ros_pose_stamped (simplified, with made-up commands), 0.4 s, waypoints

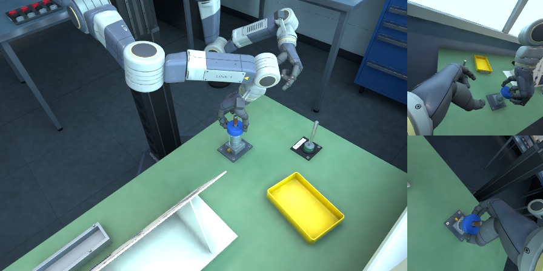R 469 -18 113, 16 5 -99, -94 -28 -17, 51, tips 16 13 125, 24 79 125, 6 79 125, -10 43 56, -22 42 51. L 472 172 184, 0 -82 -58, -100 0 0, 38, tips 15 -10 125, 15 -83 125, 6 -43 74, -10 -40 66, -21 -40 60. Base. Camera 907 -473 751, -55 41 -73, 66 75 -7
right_pose: {position: {x: 0.4694, y: -0.0175, z: 0.1130}, orientation: {x: -0.799, y: 0.596, z: -0.049, w: 0.069}}
right_gripper: {position: 0.0515}
right_thumb: {thumb_x: 0.0164, thumb_y: 0.0126, thumb_z: 0.1245}
right_index: {index_x: 0.0243, index_y: 0.0790, index_z: 0.1252}
right_middle: {middle_x: 0.0064, middle_y: 0.0792, middle_z: 0.1252}
right_ring: {ring_x: -0.0099, ring_y: 0.0433, ring_z: 0.0556}
right_little: {little_x: -0.0220, little_y: 0.0418, little_z: 0.0507}
left_pose: {position: {x: 0.4718, y: 0.1722, z: 0.1841}, orientation: {x: 0.629, y: -0.626, z: 0.326, w: 0.326}}
left_gripper: {position: 0.0380}
left_thumb: {thumb_x: 0.0152, thumb_y: -0.0103, thumb_z: 0.1245}
left_index: {index_x: 0.0155, index_y: -0.0832, index_z: 0.1253}
left_middle: {middle_x: 0.0060, middle_y: -0.0434, middle_z: 0.0740}
left_ring: {ring_x: -0.0097, ring_y: -0.0400, ring_z: 0.0660}
left_little: {little_x: -0.0210, little_y: -0.0395, little_z: 0.0597}
base: {forward: 0.0000, left: 0.0000, turn_left: 0.000}

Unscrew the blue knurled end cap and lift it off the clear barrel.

right_pose: {position: {x: 0.4698, y: -0.0159, z: 0.1127}, orientation: {x: -0.477, y: 0.875, z: -0.077, w: 0.044}}
right_gripper: {position: 0.0612}
right_thumb: {thumb_x: 0.0151, thumb_y: 0.0090, thumb_z: 0.1245}
right_index: {index_x: 0.0243, index_y: 0.0842, index_z: 0.1252}
right_middle: {middle_x: 0.0064, middle_y: 0.0832, middle_z: 0.1252}
right_ring: {ring_x: -0.0099, ring_y: 0.0413, ring_z: 0.0596}
right_little: {little_x: -0.0220, little_y: 0.0408, little_z: 0.0537}
left_pose: {position: {x: 0.4718, y: 0.1724, z: 0.1840}, orientation: {x: 0.629, y: -0.626, z: 0.328, w: 0.323}}
left_gripper: {position: 0.0384}
left_thumb: {thumb_x: 0.0153, thumb_y: -0.0100, thumb_z: 0.1243}
left_index: {index_x: 0.0155, index_y: -0.0834, index_z: 0.1253}
left_middle: {middle_x: 0.0059, middle_y: -0.0432, middle_z: 0.0747}
left_ring: {ring_x: -0.0098, ring_y: -0.0402, ring_z: 0.0660}
left_little: {little_x: -0.0208, little_y: -0.0395, little_z: 0.0588}
base: {forward: 0.0001, left: -0.0001, turn_left: 0.000}
